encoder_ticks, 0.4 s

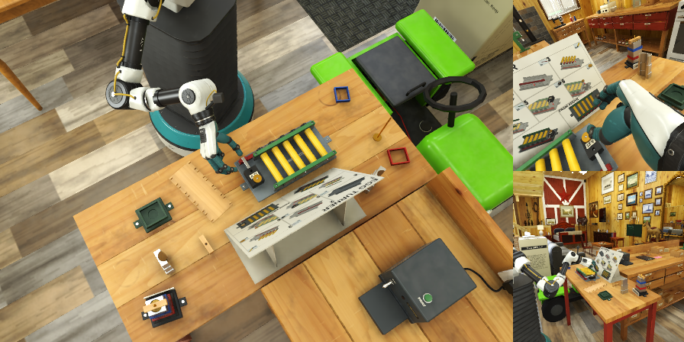R joints 17 53 119 13 -80 115, 542 -467 173, 77 16 -62, 20 -98 0, 39, tips 15 20 124, 23 74 125, 6 74 125, -10 40 66, -22 39 59. Torso joints 272. Base. Camera 816 -847 1315, -17 32 -93, 84 54 3
2236,2648,3406,2193,1141,3351,39,15,20,124,23,74,125,6,74,125,-10,40,66,-22,39,59,272,0,0,2048

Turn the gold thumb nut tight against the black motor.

done
